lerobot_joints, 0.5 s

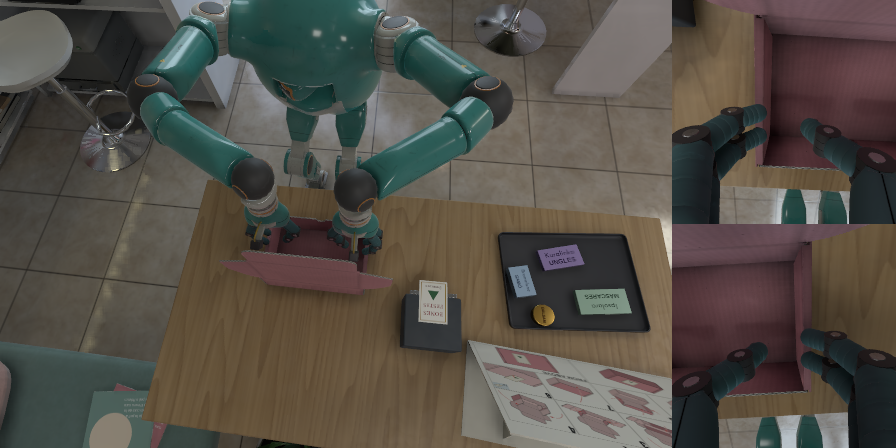R joints 138 34 -84 68 -76 91 -29, 585 24 107, 10 -1 -100, 4 -100 2, 28, tips 0 -23 145, 12 22 146, -12 22 147. L joints 136 69 -91 90 -73 89 -38, 576 204 106, 7 1 -100, 5 -100 0, 29, tips 0 23 145, 12 -23 147, -12 -23 147. Torso joints 327. Base. Camera 832 247 891, -35 -11 -93, -17 98 -5
{"right_j1.pos": 137.8, "right_j2.pos": 34.3, "right_j3.pos": -84.3, "right_j4.pos": 68.1, "right_j5.pos": -76.4, "right_j6.pos": 91.2, "right_j7.pos": -29.1, "right_grip.pos": 22, "right_thumb_x.pos": 0.0, "right_thumb_y.pos": -23.0, "right_thumb_z.pos": 145.3, "right_index_x.pos": 11.5, "right_index_y.pos": 22.4, "right_index_z.pos": 146.2, "right_middle_x.pos": -11.5, "right_middle_y.pos": 22.4, "right_middle_z.pos": 146.6, "left_j1.pos": 136.4, "left_j2.pos": 69.2, "left_j3.pos": -90.6, "left_j4.pos": 90.4, "left_j5.pos": -73.3, "left_j6.pos": 88.5, "left_j7.pos": -37.5, "left_grip.pos": 23, "left_thumb_x.pos": 0.0, "left_thumb_y.pos": 23.3, "left_thumb_z.pos": 145.4, "left_index_x.pos": 11.5, "left_index_y.pos": -22.9, "left_index_z.pos": 146.7, "left_middle_x.pos": -11.5, "left_middle_y.pos": -22.8, "left_middle_z.pos": 146.8, "t1.pos": 326.5, "forward.pos": 0.0, "left.pos": 0.0, "turn_left.pos": 0.0}

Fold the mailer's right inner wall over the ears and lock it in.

{"right_j1.pos": 137.0, "right_j2.pos": 34.2, "right_j3.pos": -84.6, "right_j4.pos": 69.0, "right_j5.pos": -77.0, "right_j6.pos": 90.2, "right_j7.pos": -28.5, "right_grip.pos": 23, "right_thumb_x.pos": 0.0, "right_thumb_y.pos": -22.8, "right_thumb_z.pos": 144.9, "right_index_x.pos": 11.5, "right_index_y.pos": 21.9, "right_index_z.pos": 146.1, "right_middle_x.pos": -11.5, "right_middle_y.pos": 21.8, "right_middle_z.pos": 146.2, "left_j1.pos": 135.1, "left_j2.pos": 69.5, "left_j3.pos": -90.8, "left_j4.pos": 91.1, "left_j5.pos": -74.0, "left_j6.pos": 87.2, "left_j7.pos": -37.6, "left_grip.pos": 23, "left_thumb_x.pos": 0.0, "left_thumb_y.pos": 23.4, "left_thumb_z.pos": 145.4, "left_index_x.pos": 11.5, "left_index_y.pos": -23.4, "left_index_z.pos": 146.3, "left_middle_x.pos": -11.5, "left_middle_y.pos": -22.6, "left_middle_z.pos": 146.8, "t1.pos": 326.5, "forward.pos": 0.0, "left.pos": 0.0, "turn_left.pos": 0.0}
